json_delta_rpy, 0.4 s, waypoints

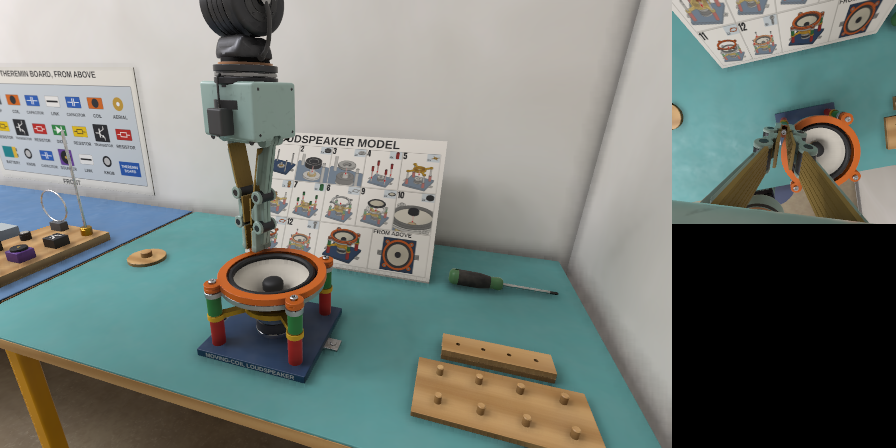R 595 -273 136, 0 0 -100, -34 -94 0, 10. Camera 96 -565 375, 89 27 -36, 30 -95 2

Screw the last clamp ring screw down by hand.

{"arm": {"position": {"x": -0.7, "y": 0.2, "z": -1.0}, "rotation": {"roll": -0.2, "pitch": -0.1, "yaw": -38.8}, "grip": 0.04}}
